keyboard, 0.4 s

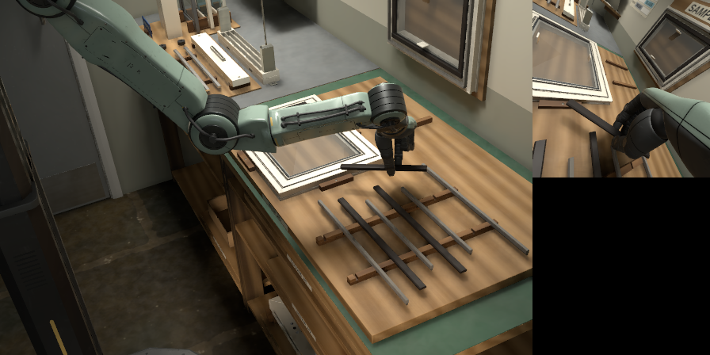R 208 865 1251, 6 100 0, 31 -2 95, 11, tips 19 40 149, 30 71 150, 8 71 150, -14 52 68. Base. Camera 979, -6 57 82, 100 10 0

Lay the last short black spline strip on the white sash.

> a44 w40 q16 x11
